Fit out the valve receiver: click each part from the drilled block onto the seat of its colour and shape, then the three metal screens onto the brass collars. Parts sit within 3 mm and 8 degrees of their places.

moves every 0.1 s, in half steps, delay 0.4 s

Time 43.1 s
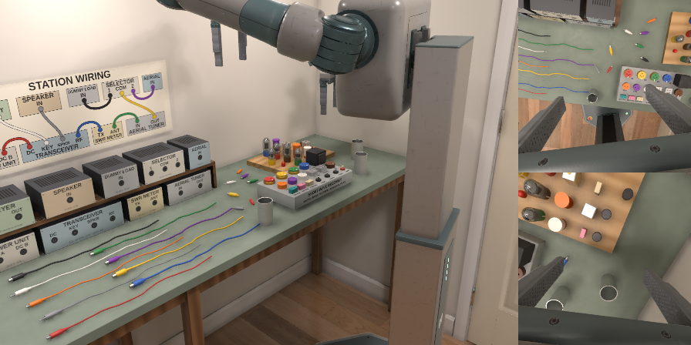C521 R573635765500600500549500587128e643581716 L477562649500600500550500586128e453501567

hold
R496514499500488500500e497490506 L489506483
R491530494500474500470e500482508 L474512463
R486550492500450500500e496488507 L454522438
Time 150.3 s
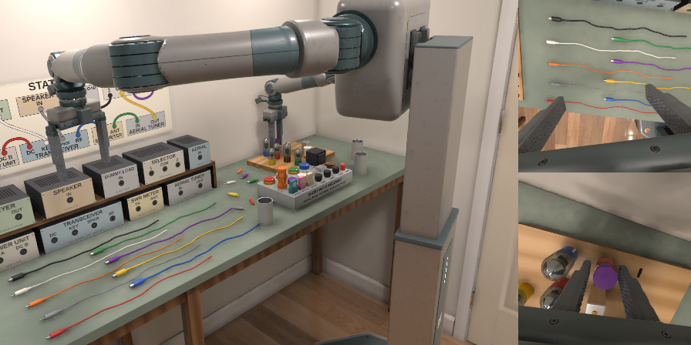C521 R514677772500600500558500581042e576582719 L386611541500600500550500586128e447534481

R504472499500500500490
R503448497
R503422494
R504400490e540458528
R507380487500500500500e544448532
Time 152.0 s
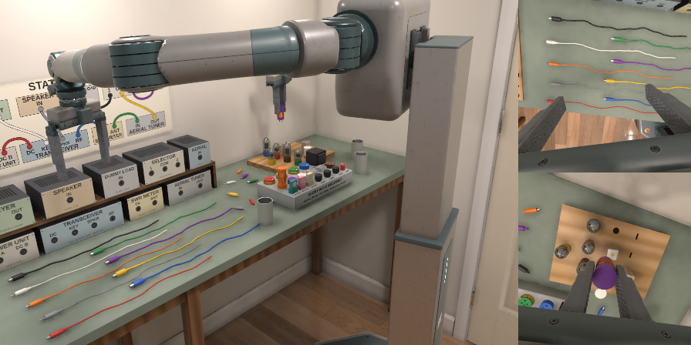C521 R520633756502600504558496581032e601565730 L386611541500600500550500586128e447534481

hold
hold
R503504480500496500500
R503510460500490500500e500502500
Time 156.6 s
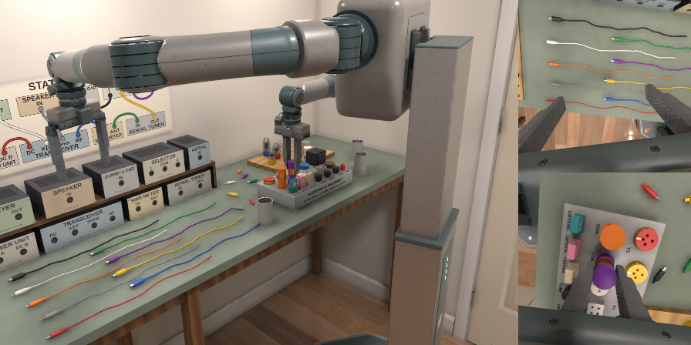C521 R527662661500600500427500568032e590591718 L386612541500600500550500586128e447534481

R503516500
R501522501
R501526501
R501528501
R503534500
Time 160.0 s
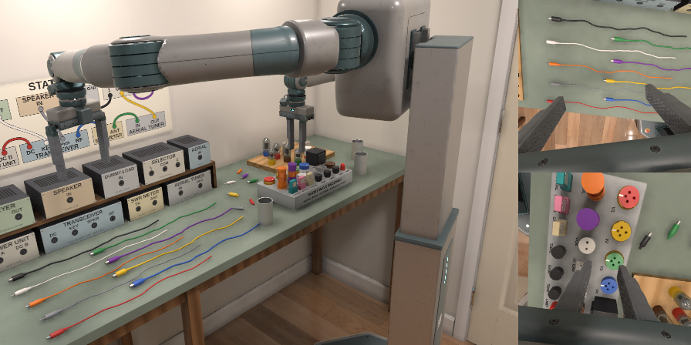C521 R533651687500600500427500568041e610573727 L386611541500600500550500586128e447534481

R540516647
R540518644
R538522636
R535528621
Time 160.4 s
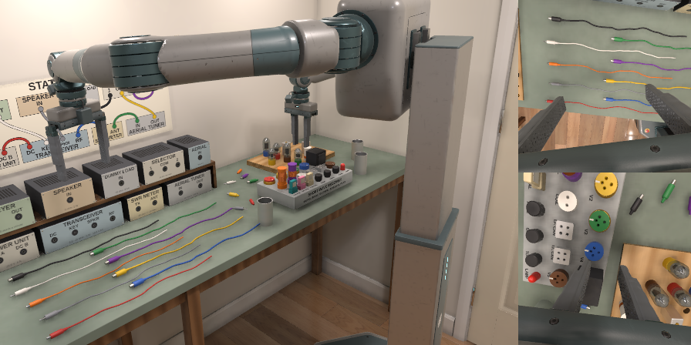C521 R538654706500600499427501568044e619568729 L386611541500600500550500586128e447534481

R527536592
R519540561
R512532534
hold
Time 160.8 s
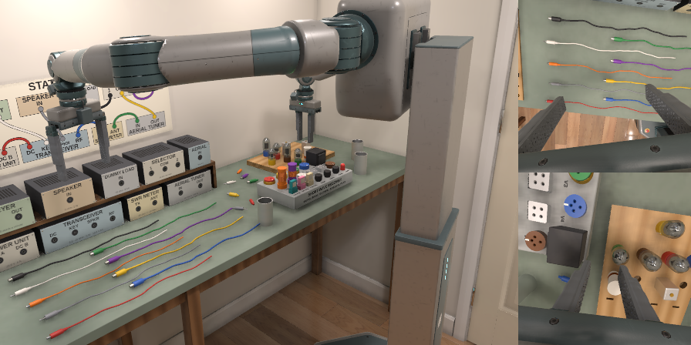C521 R545658731500600499427501568044e626562729 L386611541500600500550500586128e447534481

hold
hold
hold
hold
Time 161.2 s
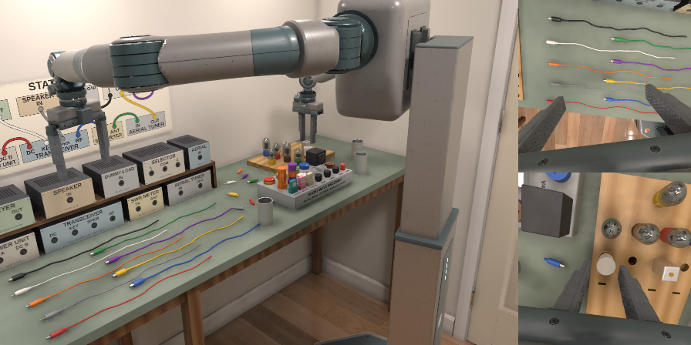C521 R548664741500600499427501568044e626564729 L386611541500600500550500586128e447534481

hold
R500498497
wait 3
R500512497
R500528497
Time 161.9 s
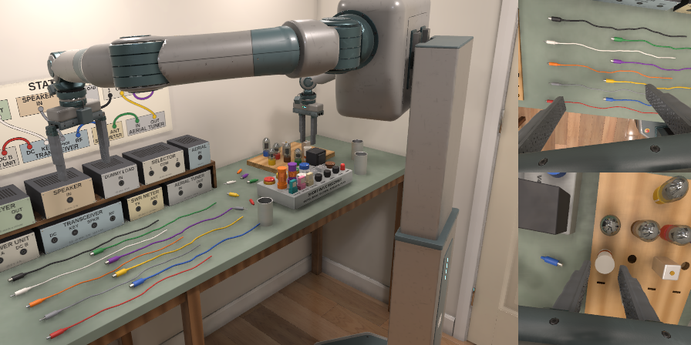C521 R548664742500600500427500568044e626564729 L386611541500600500550500586128e447534481

R500548497
R501558499
R501558499
R500548497
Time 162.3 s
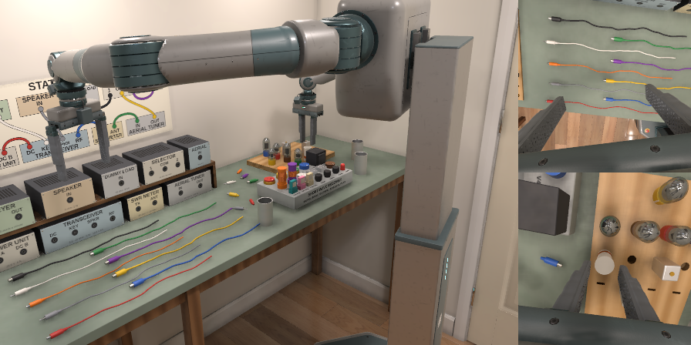C521 R547666742500600500427500568044e625565729 L386611541500600500550500586128e447534481

R503530497
hold
R501504499
hold
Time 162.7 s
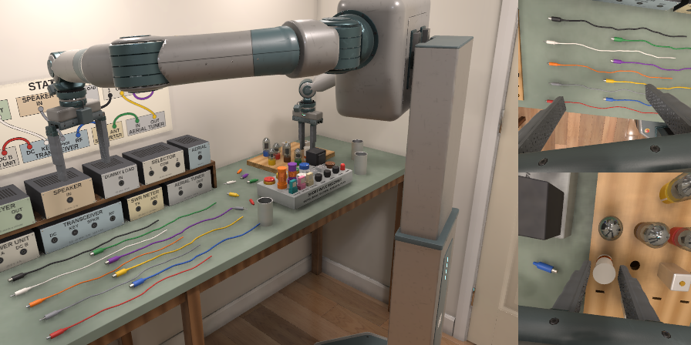C521 R547674741500600500427500568044e623569728 L386611541500600500550500586128e447534481

hold
R501498499500500500460
R501498499500500500460
R501498499500500500460
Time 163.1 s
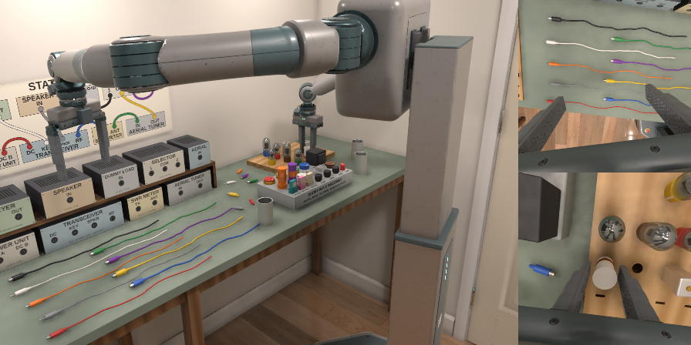C521 R547677741500600500427500568044e622570727 L386611541500600500550500586128e447534481

R501498499500500500490
R501496499500500500490
R501482499500500500490
R501464499
R497438497
R494416494e513460510
R490394487e507454513
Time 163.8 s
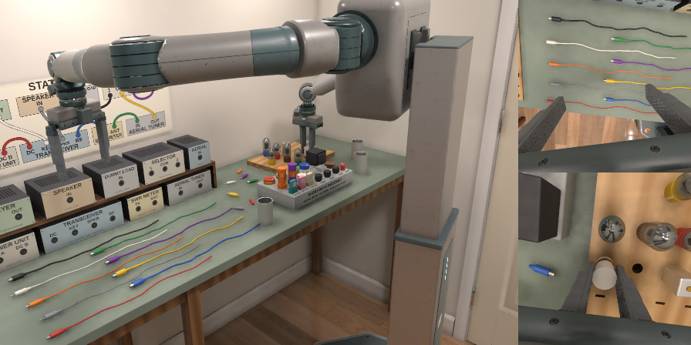C521 R547677741500600500427500568032e622570727 L386611541500600500550500586128e447534481

R483382480
R470378468501500499500
R456384456
R440398441
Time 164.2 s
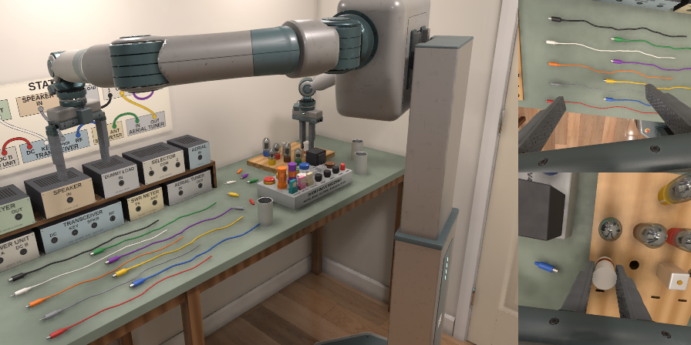C521 R547669741500600500427500568032e624567728 L386611541500600500550500586128e447534481

R429416430
R423440427
R426462430
R437480438
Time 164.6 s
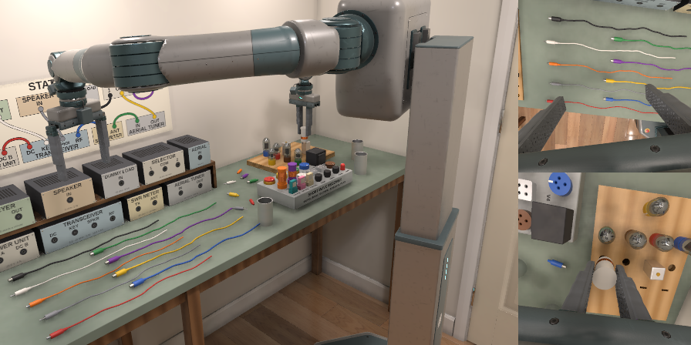C521 R542649736500600501427500568032e623559730 L386611541500600500550500586128e447534481

R450490451501500499500
R469494466
R484498482500500500500
hold
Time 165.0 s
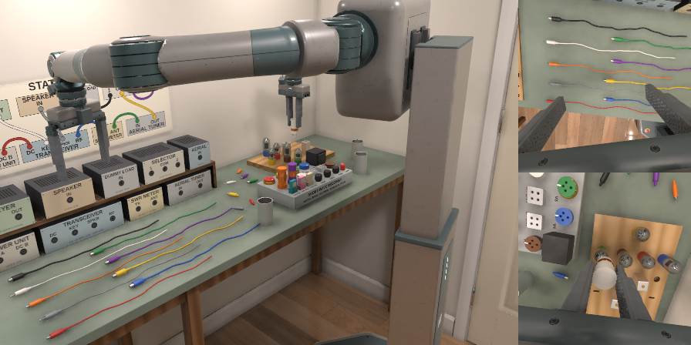C521 R530640725501600501427500568032e613562731 L386612541500600500550500586128e447534481

hold
hold
R506504483500494500500
R511512463500488500500
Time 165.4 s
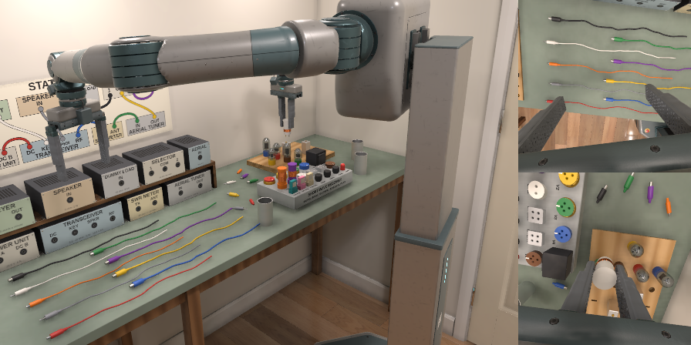C521 R525639720501600501427500568032e608564731 L386612541500600500550500586128e447534481

R517520438500476500500
R522528421500466500500
R524530414499456501500
R524530411497452500500
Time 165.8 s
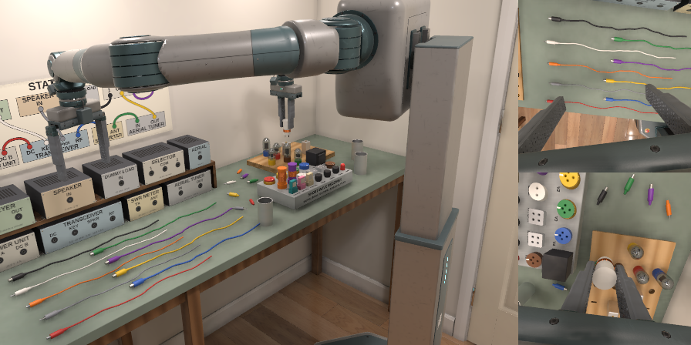C521 R525640718501600501425500567032e608564731 L386611541500600500550500586128e447534481

R524530414497450500500
R522530415497450500500e486518494
R521528419499450501500
R521528419499450501500
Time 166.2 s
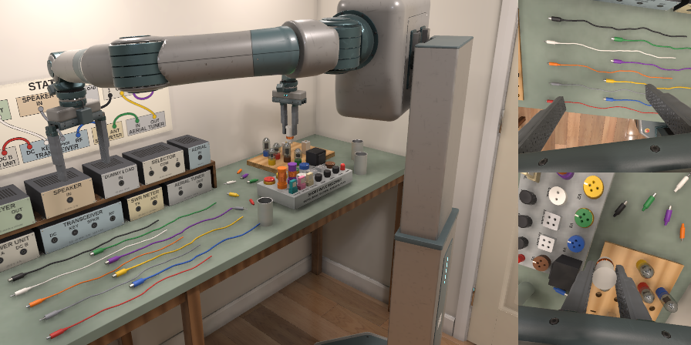C521 R527644708501600501415500553032e609566730 L386611541500600500550500586128e447534481

R522528418499450501500
R522528415499450499500
R525530409499450499500
R525532409500454500500
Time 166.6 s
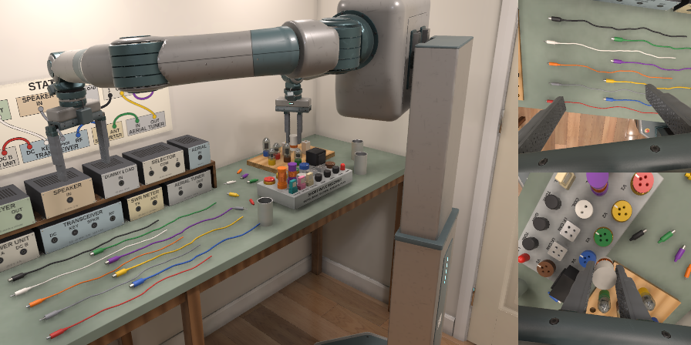C521 R531649693500600501403500525032e607570729 L386612541500600500550500586128e447534481

R524530416499462501500
R519524429499472501500
R512514453499482501500
R508508474
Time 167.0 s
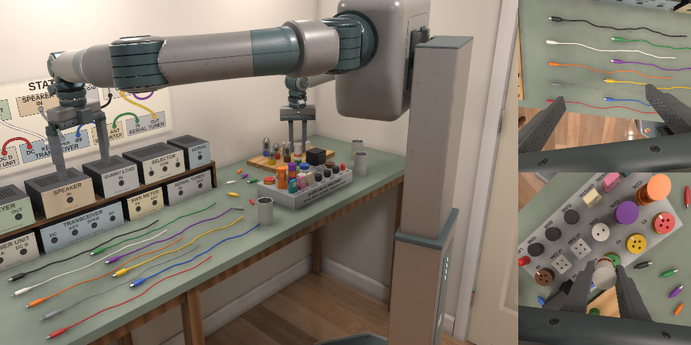C521 R534654680500600500400500498032e604575727 L386611541500600500550500586128e447534481

hold
hold
hold
hold
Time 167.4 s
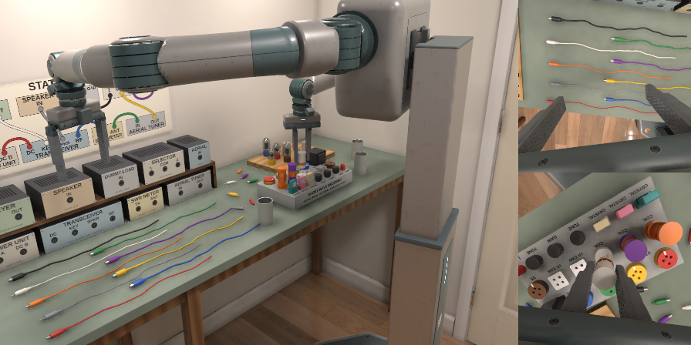C521 R536657671500600500401500486032e601579725 L386611541500600500550500586128e447534481

hold
hold
R501498501
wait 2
R503510500
R503520500
R504526499
R503524500
R503522500
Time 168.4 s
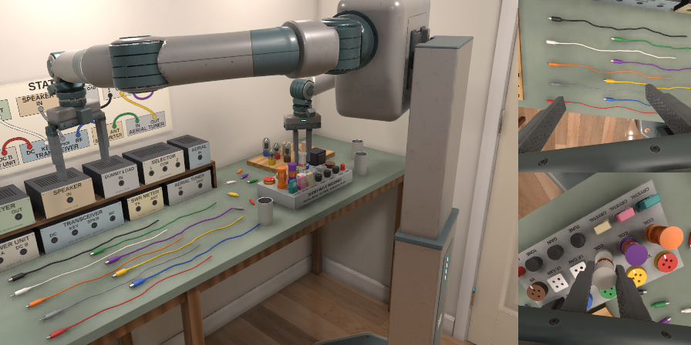C521 R536658671500600500401500486032e601579725 L386612541500600500550500586128e447534481

R503524500
R503526500
R501528499
R501528499
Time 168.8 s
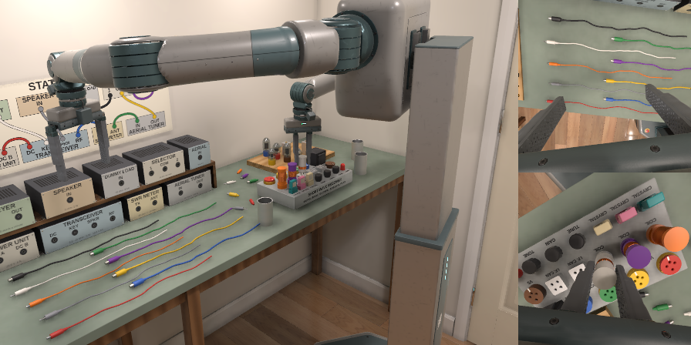C521 R537661671500600500401500486032e602581724 L386612541500600500550500586128e447534481

R503534500
R503536500
hold
hold
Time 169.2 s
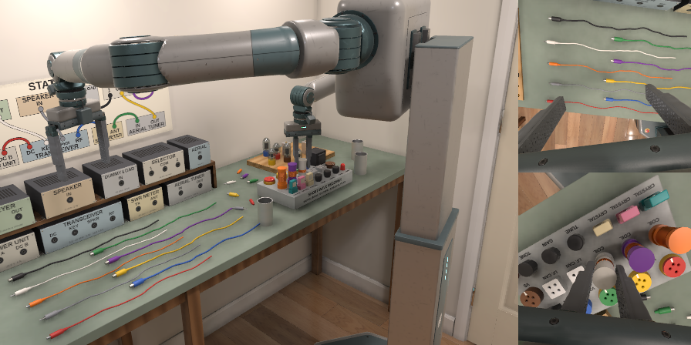C521 R537664671500600500401500486032e601582724 L386611541500600500550500586128e447534481

hold
R503516500
R503500500
R503496500
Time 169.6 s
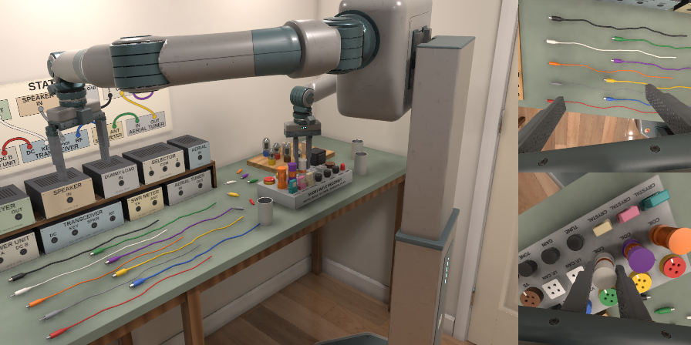C521 R537664671500600501401500485032e601582724 L386612540500600500550500586128e446535481

hold
hold
hold
hold
hold
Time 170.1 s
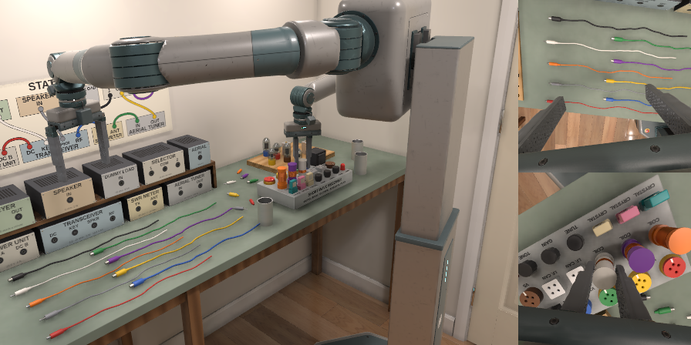C521 R537664671500600500401500485032e602582724 L386612541500600500550500586128e446535481

R503498500
hold
hold
R503498500500500500500
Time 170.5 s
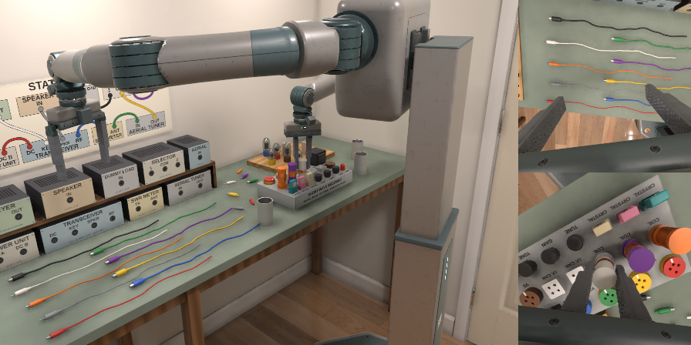C521 R537664671500600500401500485032e602582724 L386611541500600500550500586128e447534481

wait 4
R503498500500500500510
R503498500500500500509
hold
R503488500
R501470499
R500448506
R499430518500502500500
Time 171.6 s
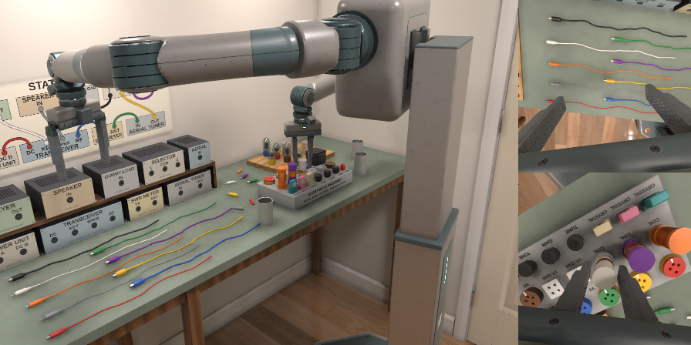C521 R537664671500600500401500486041e602582724 L386611541500600500550500586128e447534481

R495432548500508500500
R492446582500516500500
R491468612499522499500
R487486630499530499500
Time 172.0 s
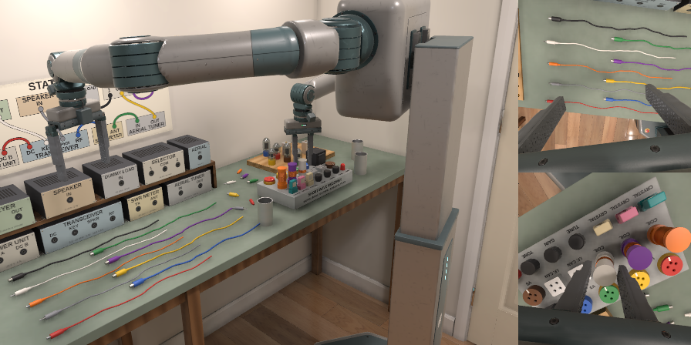C521 R537659671500600500401500486041e602579725 L386612541500600500550500586128e447534481

R485500640500534500500
R485506643501538501500
R485510643501540501500
R485512643501542501500
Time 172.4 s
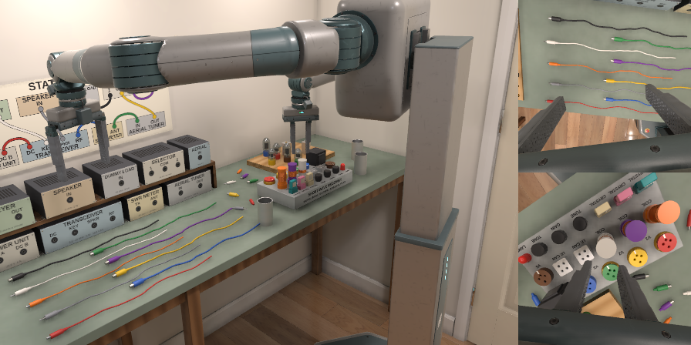C521 R535652681500600500400500492041e606573728 L386612541500600500550500586128e447534481

R484514644501544501500
R484514644501544501500
R485514643501544501500
R485514643503542500500
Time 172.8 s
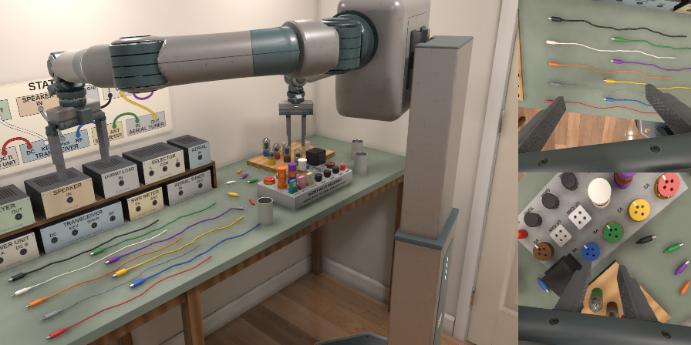C521 R532653705500600499401500514041e613567729 L386611541500600500550500586128e447534481

R485514643503542500500
R484514642503538500500
R485516634501534501500e449504500
R487522625501528501500e443510498
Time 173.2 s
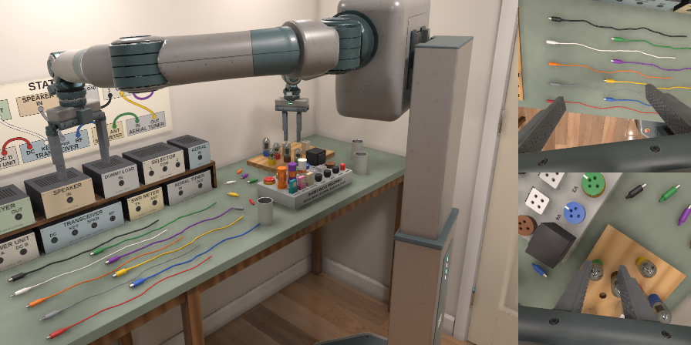C521 R530655725500600499406500534041e613566730 L386611541500600500550500586128e447534481

R491530600501520501500
R493536572503514500500
R497532542
hold
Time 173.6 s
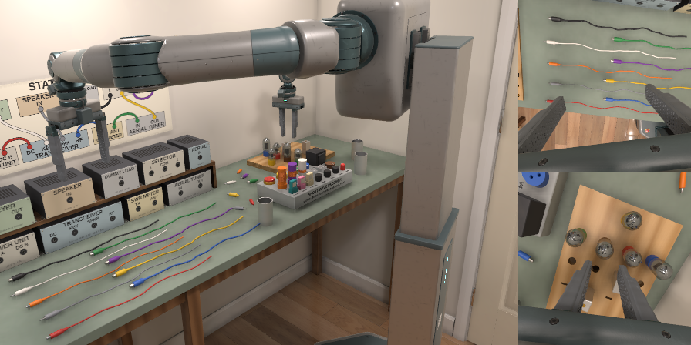C521 R527658750500600499416501555041e606567730 L386611541500600500550500586128e447534481

hold
hold
hold
hold
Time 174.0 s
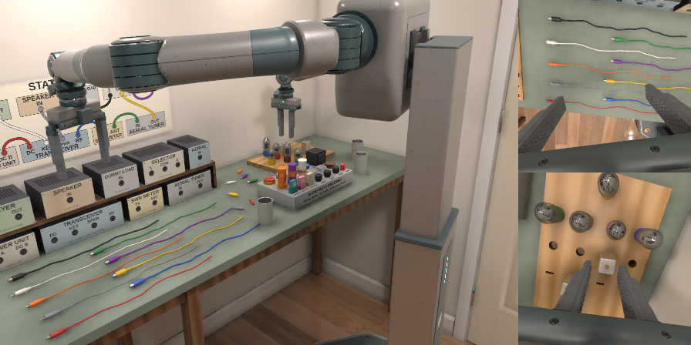C521 R525663761500600499421501561041e600570729 L386611541500600500550500586128e447534481

hold
hold
R500498497
hold
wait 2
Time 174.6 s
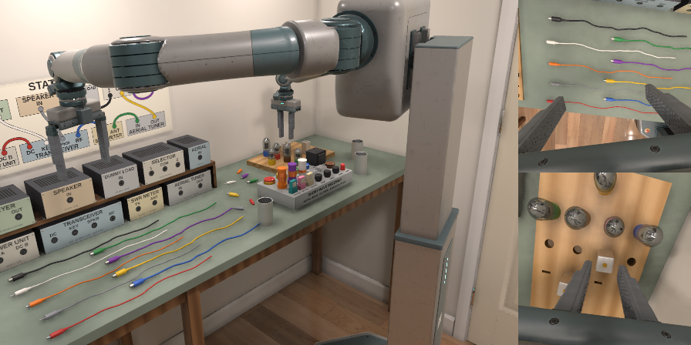C521 R525664762500600500421500561041e600570729 L386611541500600500550500586128e447534481

R501512499
R501526499500502500500
R501546499
R501554499
R501554499
R503546500
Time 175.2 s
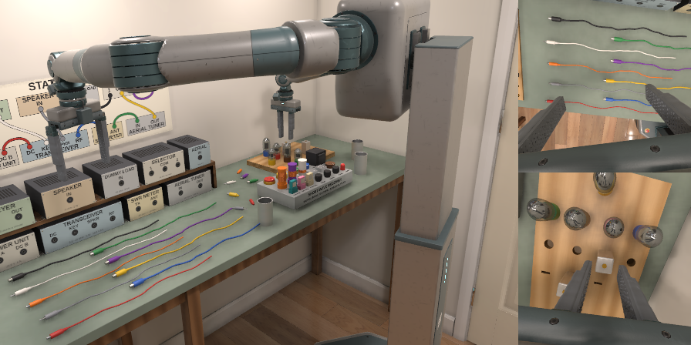C521 R525666762500600500421500561041e600571728 L386611541500600500550500586128e447534481

R501530499
hold
hold
hold
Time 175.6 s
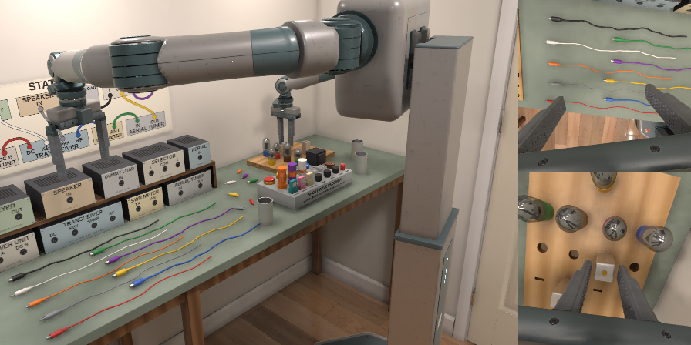C521 R525673762500600500422500562041e597574727 L386611541500600500550500586128e447534481

hold
R501498499500500500460
hold
hold
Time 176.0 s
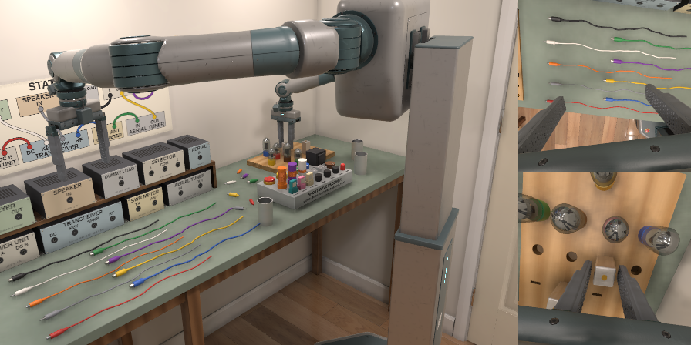C521 R525676762500600500422500562041e596576726 L386611541500600500550500586128e447534481

hold
R501494499
R501478499
R501456499
R503426500
R504400496
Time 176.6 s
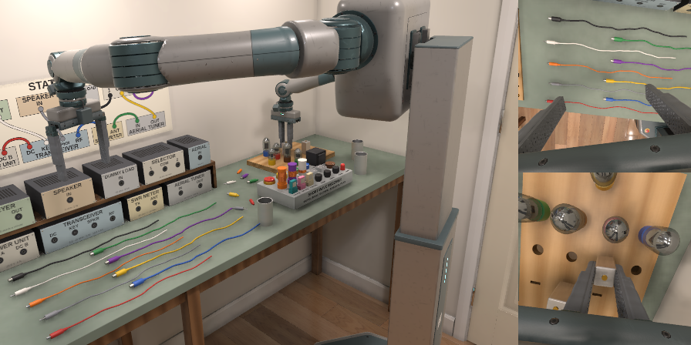C521 R525676762500600500422500562028e596576726 L386611541500600500550500586128e447534481

R507380482
R511372463e541442521
R519386429499502501500e552446518
R526406399499504501500
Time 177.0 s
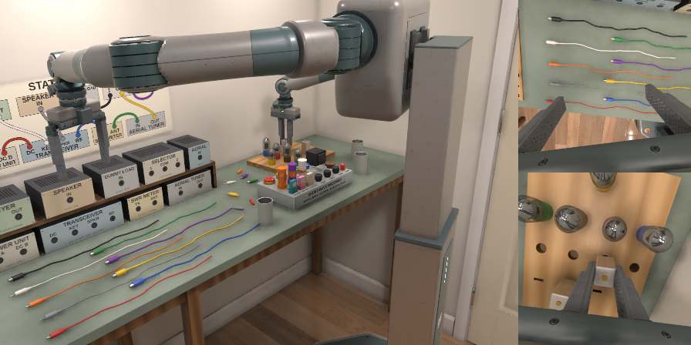C521 R525669762500600500422500562028e599572728 L386611541500600500550500586128e447534481

R535436374497506500500
R539458361499506499500
R540478354499506499500
R540490351497508500500
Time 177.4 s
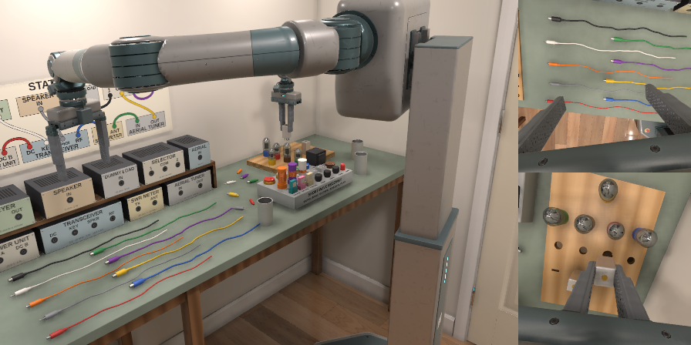C521 R527651756500600501422499562028e608564731 L386611541500600500550500586128e447534481

R542500347497508500500
R542506347497508500500
R542510347497508500500
R542512350497508500500
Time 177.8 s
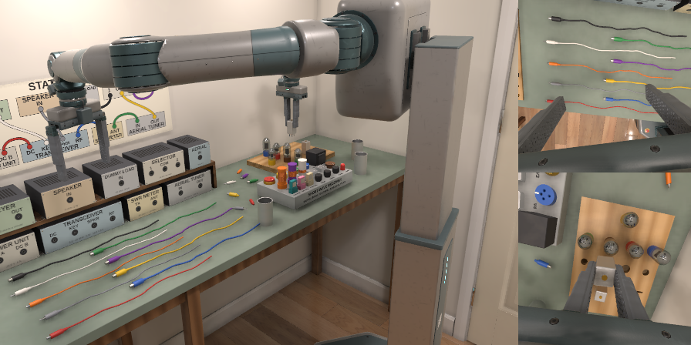C521 R532644735500600501424499565028e617561731 L386611541500600500550500586128e447534481

R542516350
R542522353499506499500e482534493
R536532364499506499500
R532542380
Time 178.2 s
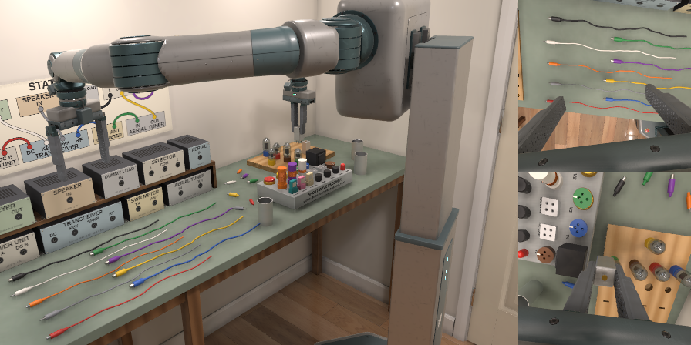C521 R537645715499600501426499568028e620562730 L386611541500600500550500586128e447534481

R524550411
R518550442
R511538469
hold
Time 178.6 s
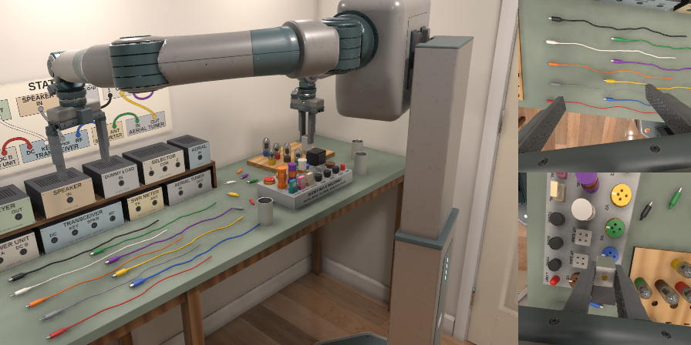C521 R543648692500600501429499570028e619567729 L386611541500600500550500586128e447534481

hold
hold
hold
hold
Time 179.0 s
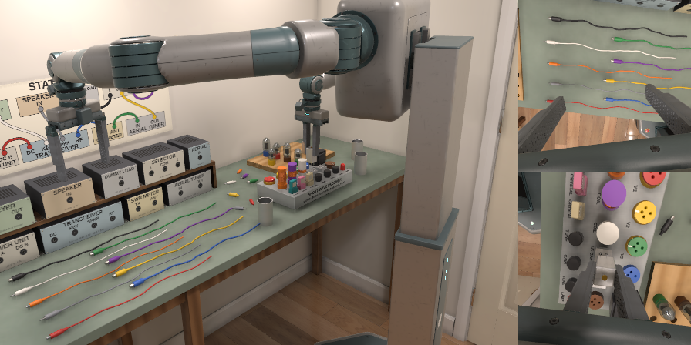C521 R546657681500600500430500571028e616574727 L386612541500600500550500586128e447534481

R501508501
R503518500
R503524500
R503524500
R503522500
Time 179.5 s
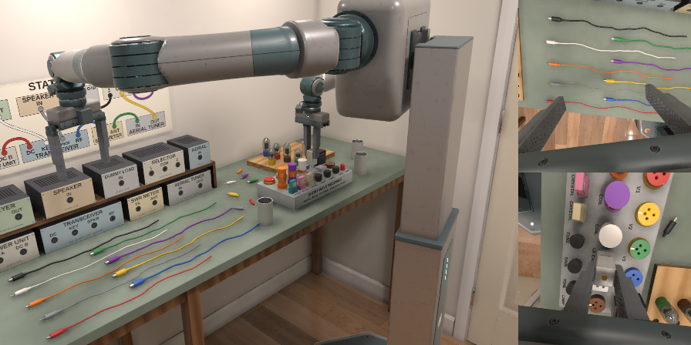C521 R546657680500600500430500571028e616575727 L386611541500600500550500586128e447534481

R503522500
R501526499
R501528499
R503528500
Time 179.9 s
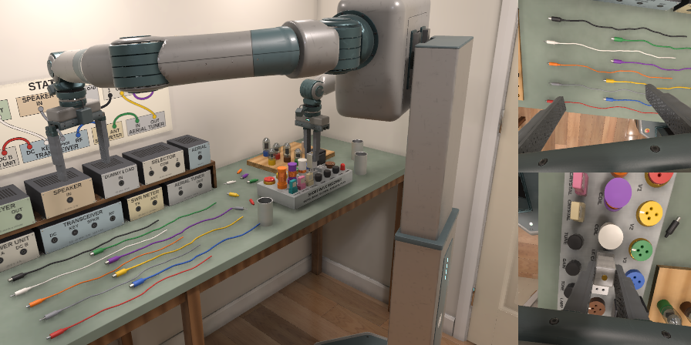C521 R546661680500600500430500571028e616576726 L386611541500600500550500586128e447534481

R503530500
R503532500
hold
hold
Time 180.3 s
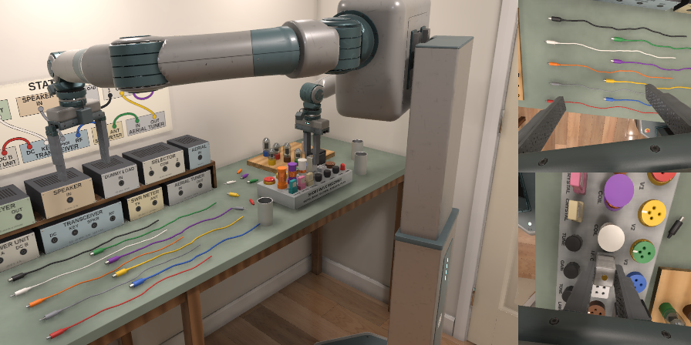C521 R546664680500600500430500571028e616577725 L386611541500600500550500586128e447534481

hold
hold
R503514500
R503498500
R503496500
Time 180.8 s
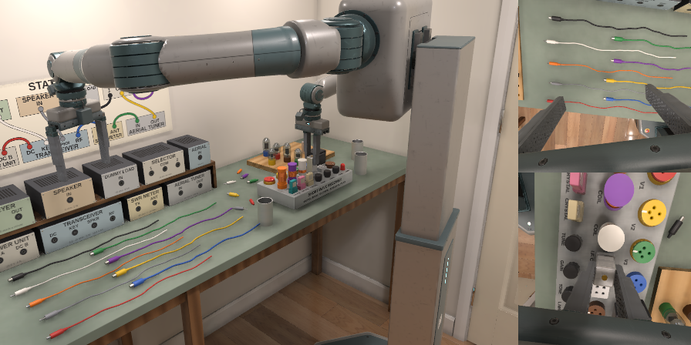C521 R546664680500600501430500571028e616577725 L386612541500600500550500586128e446535481

hold
hold
hold
hold
hold
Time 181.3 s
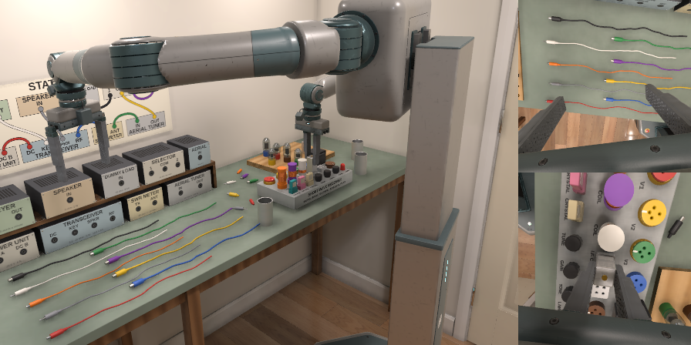C521 R546664680500600500430500571028e616578725 L386612541500600500550500586128e446535481

R503498500
hold
hold
hold
